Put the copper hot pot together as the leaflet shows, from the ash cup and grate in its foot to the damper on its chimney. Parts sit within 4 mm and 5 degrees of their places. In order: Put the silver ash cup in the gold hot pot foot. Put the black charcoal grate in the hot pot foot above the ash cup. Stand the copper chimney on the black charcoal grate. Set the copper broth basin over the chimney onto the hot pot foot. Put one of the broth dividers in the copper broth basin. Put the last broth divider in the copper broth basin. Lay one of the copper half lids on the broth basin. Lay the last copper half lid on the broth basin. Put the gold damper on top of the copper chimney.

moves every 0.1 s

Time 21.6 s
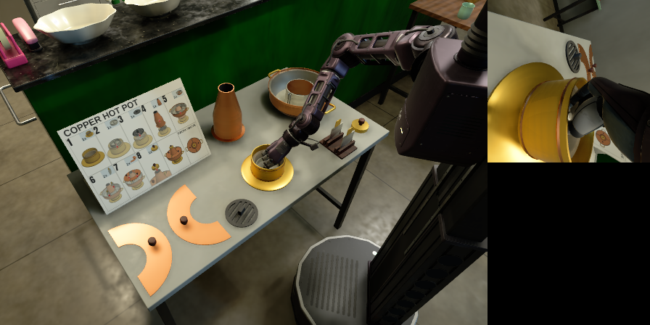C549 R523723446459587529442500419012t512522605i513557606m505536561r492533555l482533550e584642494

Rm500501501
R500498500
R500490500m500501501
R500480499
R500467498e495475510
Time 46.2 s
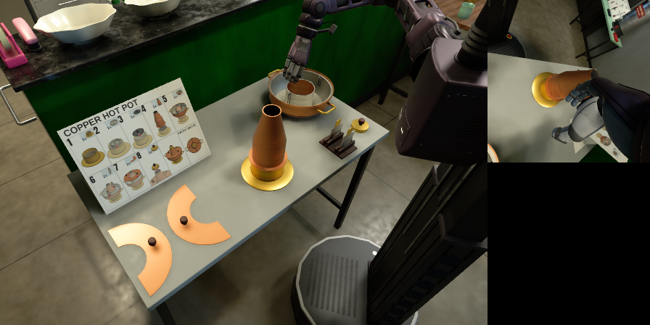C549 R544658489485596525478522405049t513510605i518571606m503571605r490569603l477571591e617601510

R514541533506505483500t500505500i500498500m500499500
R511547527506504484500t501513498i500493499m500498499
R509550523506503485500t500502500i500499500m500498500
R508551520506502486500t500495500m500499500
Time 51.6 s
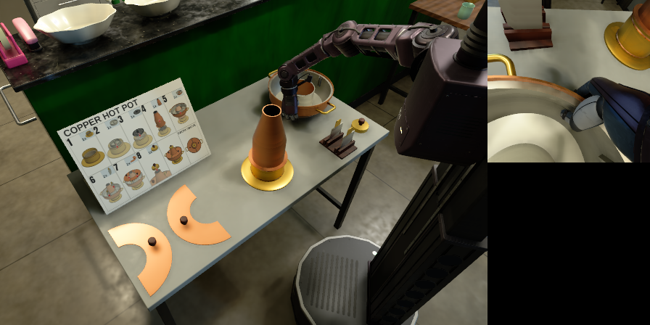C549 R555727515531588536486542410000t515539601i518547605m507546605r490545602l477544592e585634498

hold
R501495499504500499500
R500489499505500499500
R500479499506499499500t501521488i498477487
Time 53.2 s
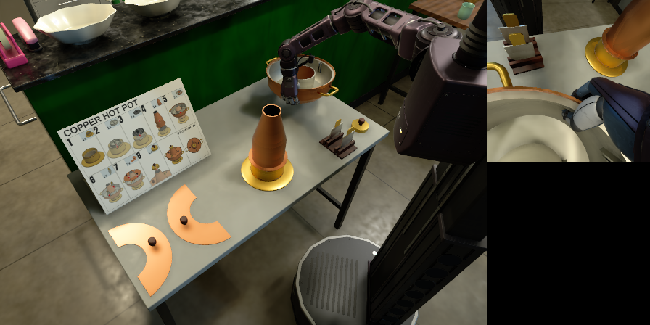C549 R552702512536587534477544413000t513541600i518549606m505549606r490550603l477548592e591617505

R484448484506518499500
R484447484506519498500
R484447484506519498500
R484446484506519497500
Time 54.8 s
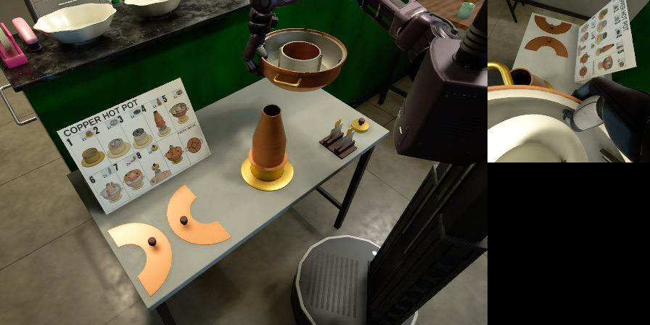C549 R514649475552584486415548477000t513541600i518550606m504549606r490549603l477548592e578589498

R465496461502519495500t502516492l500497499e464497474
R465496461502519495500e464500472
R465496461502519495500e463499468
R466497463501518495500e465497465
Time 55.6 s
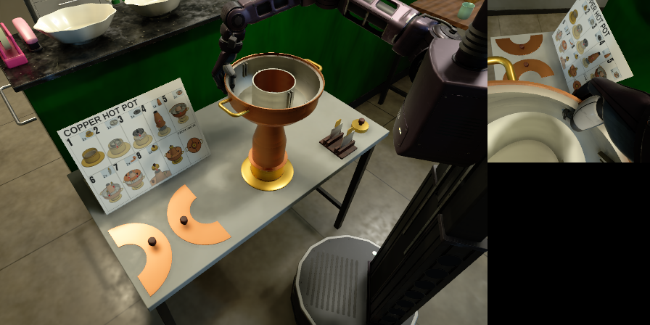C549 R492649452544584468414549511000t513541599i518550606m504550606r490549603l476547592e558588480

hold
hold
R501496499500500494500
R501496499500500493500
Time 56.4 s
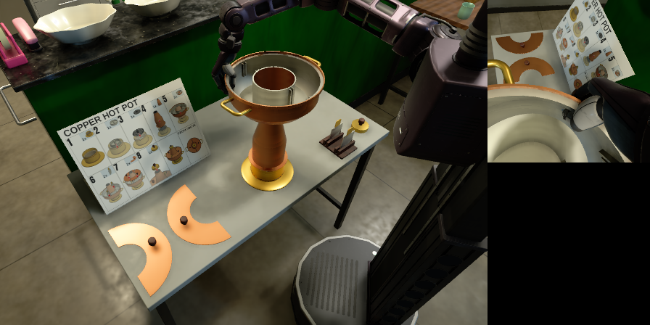C549 R492649452546583468415552511000t513541599i518550606m504550606r489549602l476548592e557588479

hold
R502496499
hold
hold
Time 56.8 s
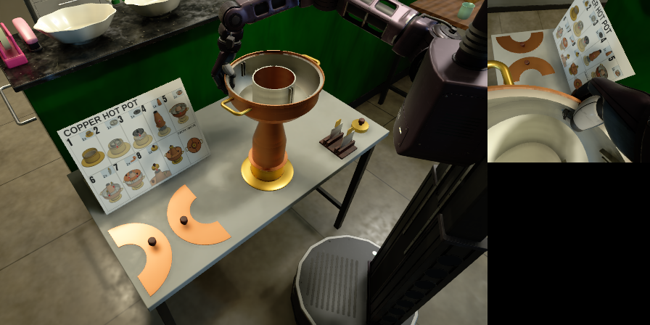C549 R492649452547582468415552511000t513541599i518550606m504550606r489549602l476548592e557588479

hold
R504496498
R505496498499500494500
hold
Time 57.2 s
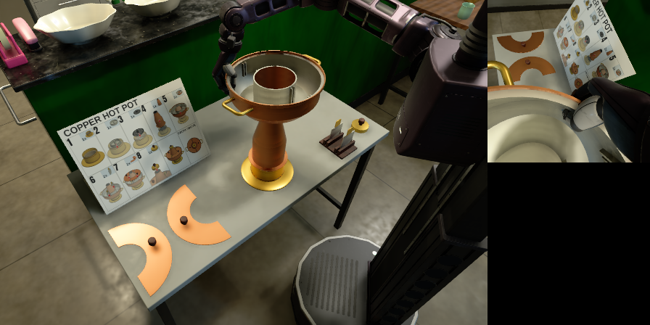C549 R493649452547582467416553510000t513541599i518550606m504550606r489549602l476548592e557588480

hold
hold
R502506498501502495500
R502516499502503496500
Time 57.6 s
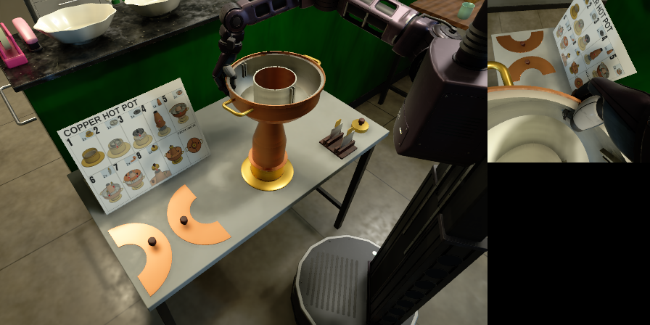C549 R493651452547582467416553512000t513541600i518550606m504549606r489549602l476548592e557589480

R502528499503505497500
R502535500503506497500e498512502
R502539500502505497500e496516500
R502538499501503496500e495518497
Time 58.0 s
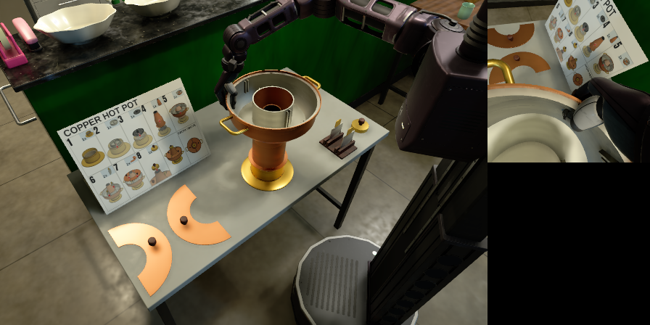C549 R493667452542584467415550519000t513541599i518550606m504550606r489549602l477548592e556594481

R502533498e495519495
R502525498e497516495
R502512499e498510497
Re498503498
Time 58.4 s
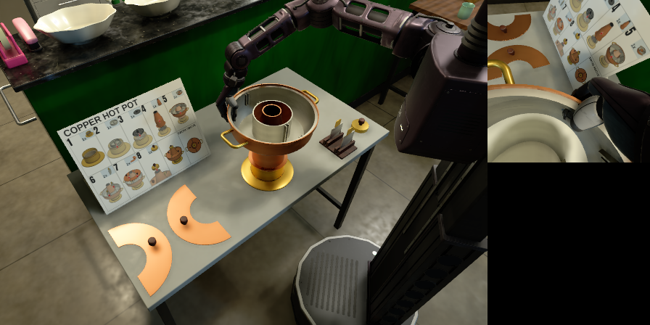C549 R493677452542585467415549520000t513541599i518550606m504550606r488549602l476548592e554601480

hold
hold
hold
hold
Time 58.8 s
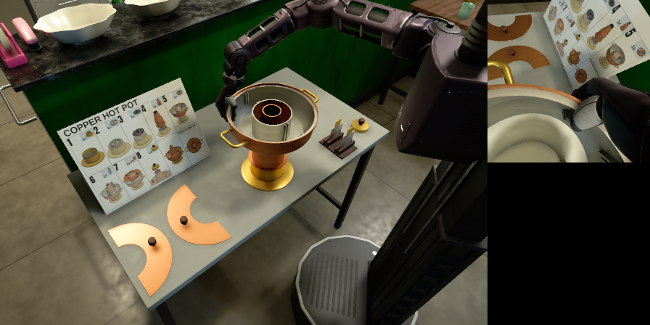C549 R493677452542585467416550520000t513541599i518550606m504550606r489549602l476548592e554601479

R502496499
hold
hold
R501495499
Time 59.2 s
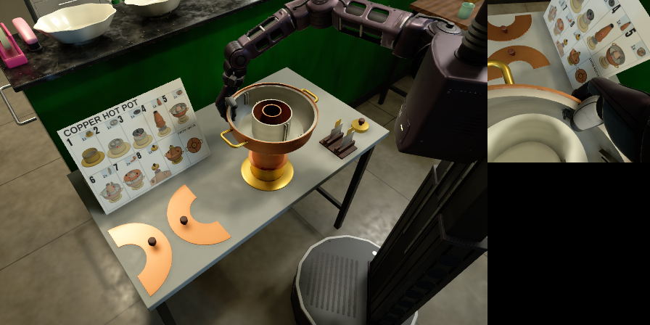C549 R493677452542585467416550520000t513541599i518550606m504550606r489549602l476548592e554601479

hold
hold
hold
R503503499
R503511499499499495500
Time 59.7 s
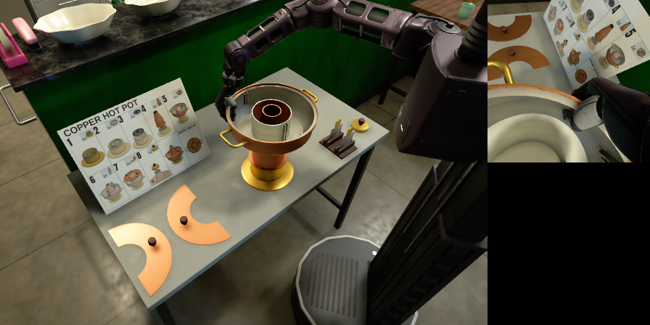C549 R492677452542585467416550520000t513541599i518550606m504550606r489549602l476548592e554601479

R503517499
R502519499499499496500i498473485r502489494
R502520499
R502521499499500495500
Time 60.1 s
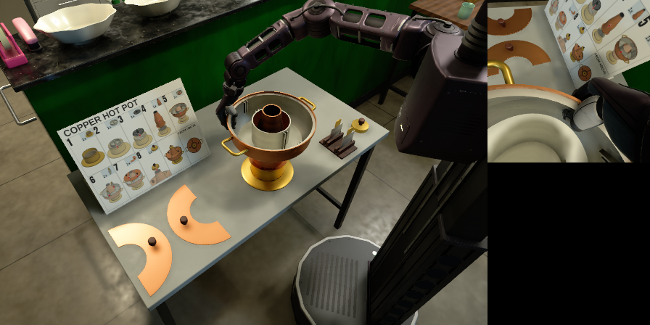C549 R493687452542584467415550518000t513541599i517550606m504550606r489550602l476548592e553608478

R502521499
R502521498
R503520499
R503518499
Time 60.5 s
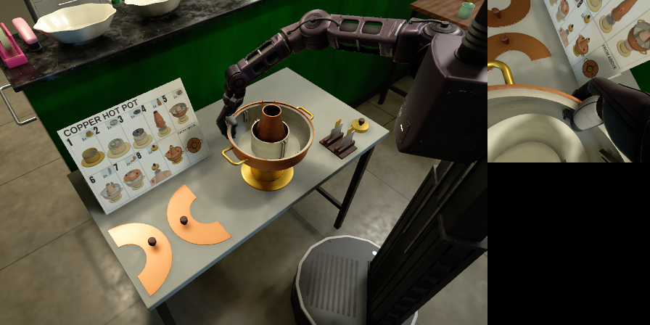C549 R492697452543584467415550518000t513541599i517550606m504550606r489550602l476548592e552616475

R503515499e498512493
R502513498e499510492
R502511499e500510491
R502508499e501510490
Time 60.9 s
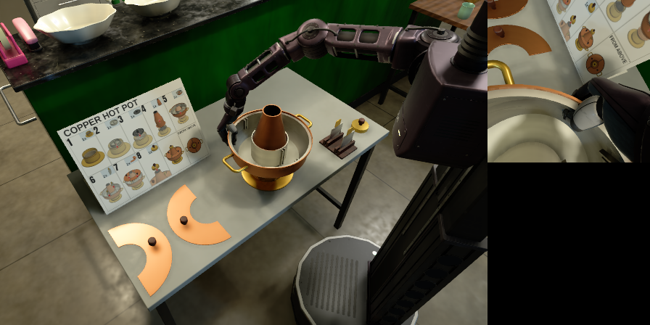C549 R492705452542584467415549518000t513541599i517550606m504550606r489550602l476548592e551621473

R503503499e502507491
Re501504493
R503497499e502500494
Re501501495
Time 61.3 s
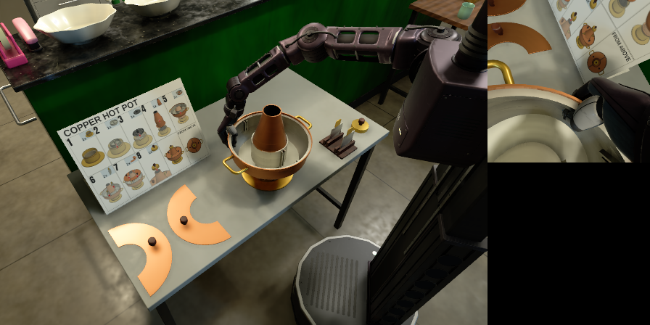C549 R493706452542584467415550518000t513541599i517550606m504550606r489549602l476548592e551623472

Re501500496
hold
hold
R503500498500500501500t501508496i500486494m500490495r501495498l501498499
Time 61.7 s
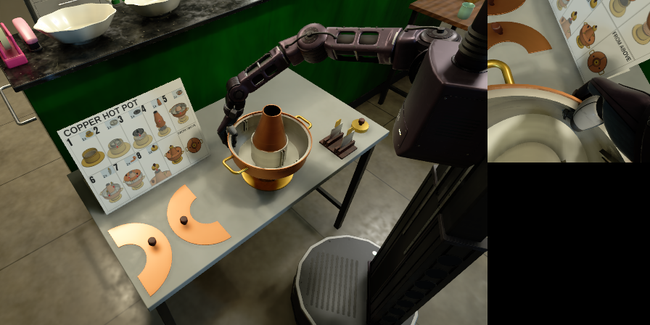C549 R493707452543584467415550518000t513541599i517550606m504550606r489549602l476548592e551623472

Rt499500500i500499500m500499500r500499500l500500501
R503499499t500498500i500503500m500503500r500503500l500503500
Rt500496500i499504500m500504500r500505500l500504500
Rt500487502i499510499m500510499r500510500l500514499
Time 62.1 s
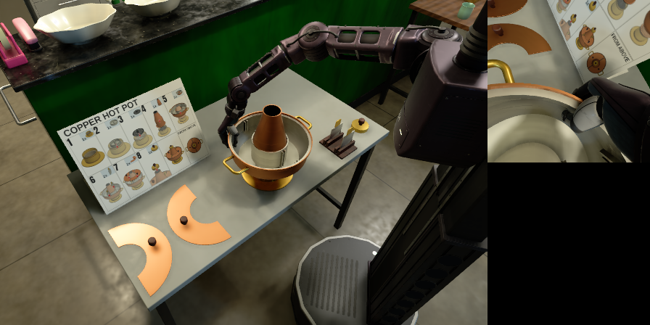C549 R493706452541585467414548518002t513538600i517553606m503552606r489552602l476550592e552623473

Rt500471504i499519499m500518499r500514500l500518500
Rt500467503i500514499m500514499r501511500
Rt500481502r501509500l501510499
Rt499496500i501501500
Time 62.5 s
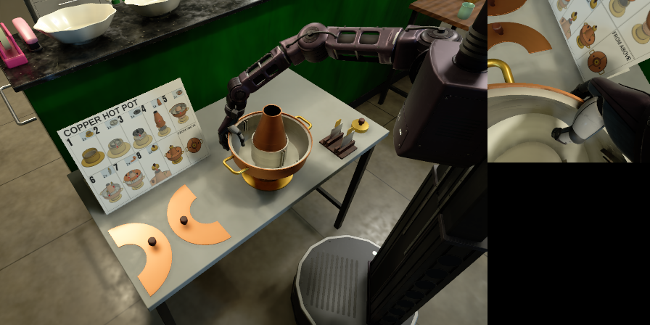C549 R493707452542584467415549518049t513507604i517569605m503569605r489567602l476568592e552623473

Rl501502500
R500494499t500503500i500499500
R498484500i500499500
R496473501
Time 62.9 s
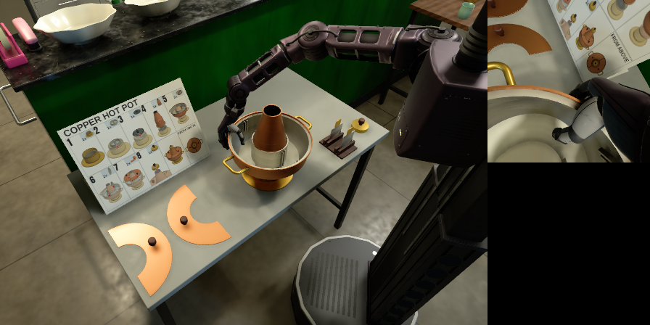C549 R493704452542584467415549518047t513510604i517569605m503569605r490569602l477571592e552621473

R495464501
R493457501
R491452502e499471503
R491455502
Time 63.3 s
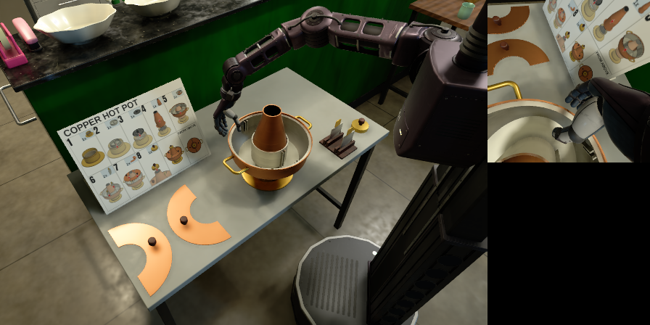C549 R490688453542585467415549518046t513510604i518568605m503569605r490569602l477570592e552612476

R492464501
R495477500
R498489500
R500496499
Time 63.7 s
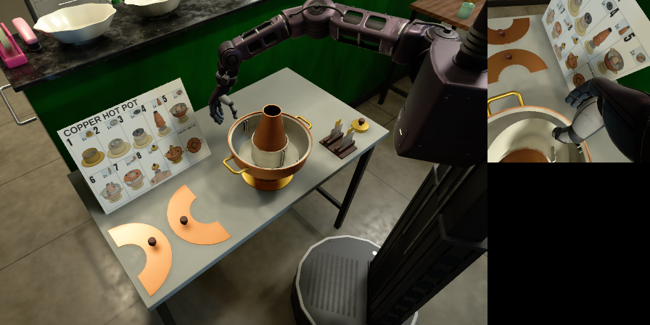C549 R487678454542584467415549518046t513510604i518568605m503569605r490569602l477570592e552606476

hold
hold
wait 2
R499500499
hold
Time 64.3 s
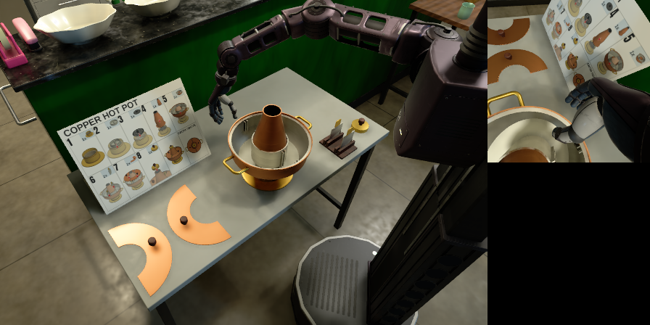C549 R487678454542584467415549518046t513510604i518568605m503569605r490569602l477570592e551606475

hold
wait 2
Rt500497501i500503501m500501501r500499500
Rt500491501i501510501m500506501r500487496l500496500
Rt500485500i502515500m501513501r501473483l503475494
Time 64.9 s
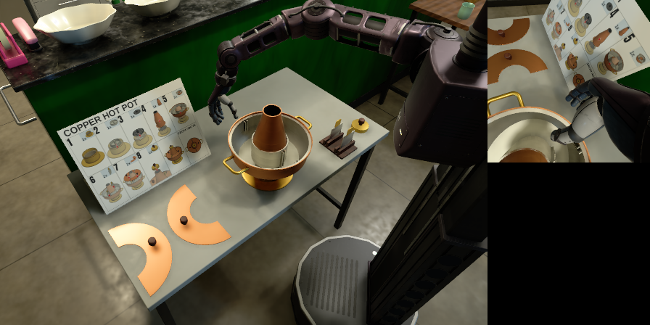C549 R487678454542584467415549518058t513504605i518576606m503573606r490560600l477567592e551607475

Rt500484499i502514499m502517500r502468463l506463476
Rt500488498i501510498m502514499r502480461l504471463
Rr501493474l502488469
Rr500499493l500500483
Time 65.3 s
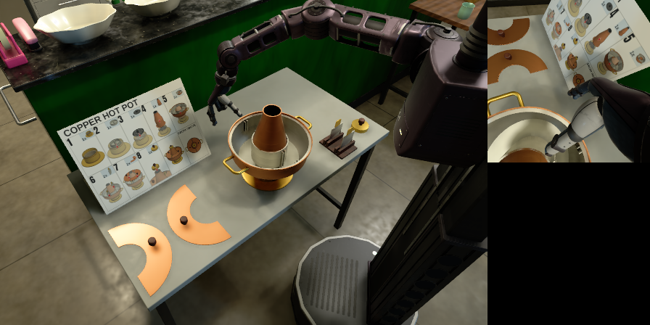C549 R487678454542584467415549518081t513490603i519586605m505589605r492534558l482532555e551607475

Rr500500498
Rr500500498l500501497
Rr500500498
Rr500500498
R502500500501499500500t500509501i501496500m500494500
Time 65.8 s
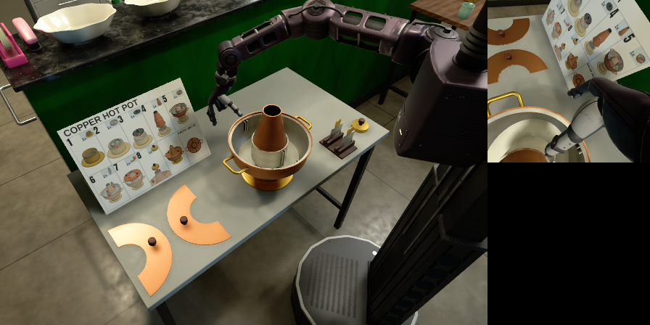C549 R487678454542584467415549518081t513490603i519586605m506589605r492533556l482533551e551607475

R508500504501495501500t500517501i501490500m500488500
R515499509502490502500t500515501m500488500
R525498516502483503500t500512500i500495498m500488500
R533499521502477504500t500514500i500492499m500488500
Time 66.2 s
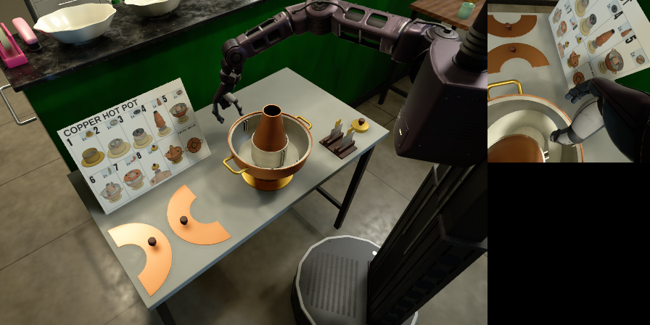C549 R492678458544586475412547507057t513507605i520575605m505576605r492533555l482533550e555605481

R537499524502474505500t500513500i500488500m500488500e530494532
R539499524502473506500t500511500i500487500m500488500e531492530
R540499522502473506500t500503500i500488500m500489500e533496529
R541498520501473505500t500503500i500495500m500495500
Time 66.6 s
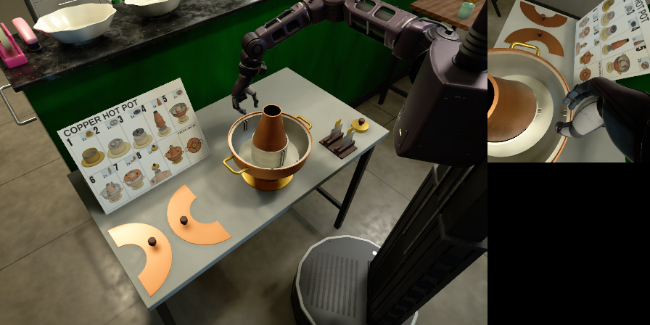C549 R508678469542590494412540475028t513520605i520561605m505560605r492533555l482533550e569602494

R542499518500473505500t500499500i500499500m500499500
R543500516500473505500t501511498i499496499m500496499r500500499l500500499
R544499514499473506500t500501500i500499500m500499500r500501500
R545499512499473505500t501512497i499493499m500493498r500500499
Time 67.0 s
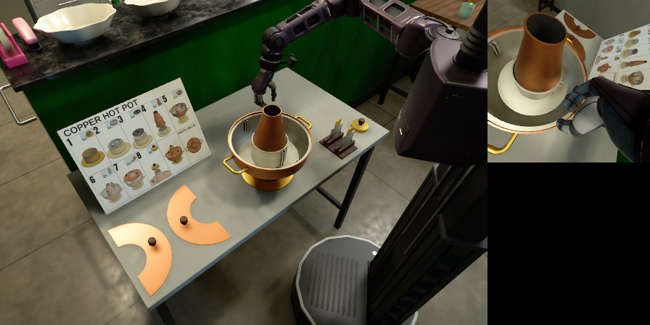C549 R524678476534594509424532443019t513525604i520557605m505556605r492534555l482533550e585604504

R547500510498473505500t499497500i500500501m500500501r500500501
R547500508497473505500t499496501m500501501l501500500
R548501506496473504500m500503501
R548502504496472504500i500501500
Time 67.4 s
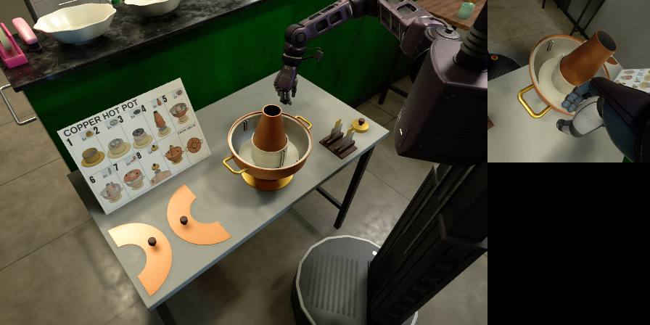C549 R543678480521596516449525418021t512523604i520556606m505556606r492534556l482533550e603607509

R547504502496472504500
R546507500496472503500
R545509497495473502500
R544512495494472502500
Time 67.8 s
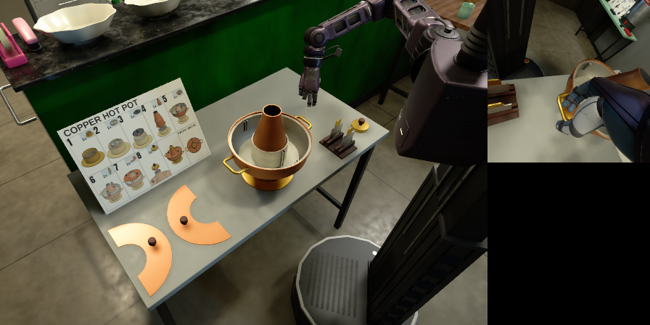C549 R562680481509598516484518403023t512522605i520557606m506557605r492534556l482533550e618609510

R543514494494472502500
R543517492494472501500
R542519489494472500500
R541520487494472500500
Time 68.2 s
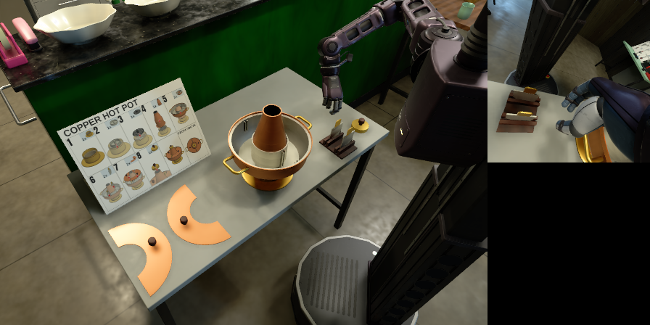C549 R579687478501600509523509403023t512522605i520557606m506557605r492534556l482533550e626611509

R540521487494472500500
R539520488494473499500
R532517490495477499500
R522512492497484499500
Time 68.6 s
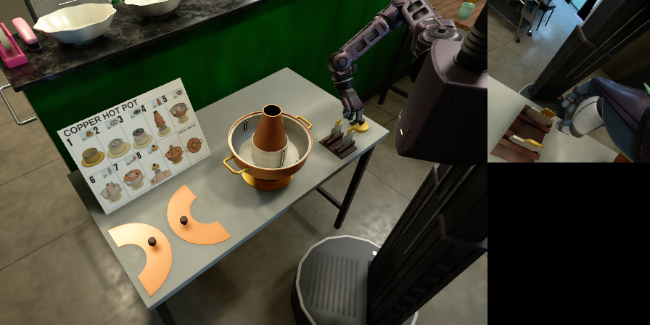C549 R595695473499600501556501417023t512522605i520557606m506557605r492534556l482533550e628612509

R511506495499491499500
hold
hold
hold
hold
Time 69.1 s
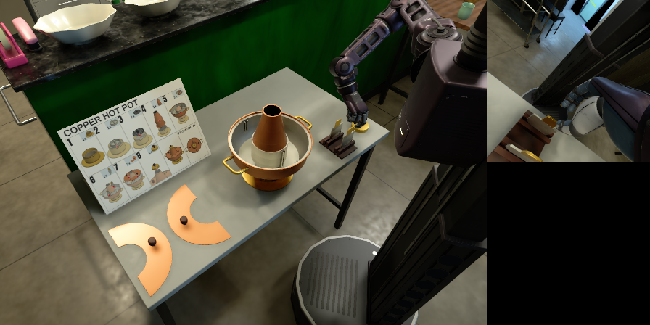C549 R597697472500600500563500422023t512522605i520557606m506557605r492534556l482533550e627613509

hold
R498500500
hold
hold
hold
